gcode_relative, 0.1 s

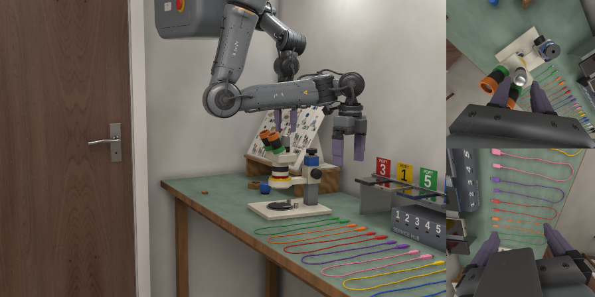R 269 -380 247, 0 0 -100, -96 -27 0, 94. L 309 -18 293, 0 -1 -100, 59 -80 1, 42. Base. Camera -783 -1559 528, 48 86 -16, 88 -48 0

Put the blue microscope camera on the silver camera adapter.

G4 P0
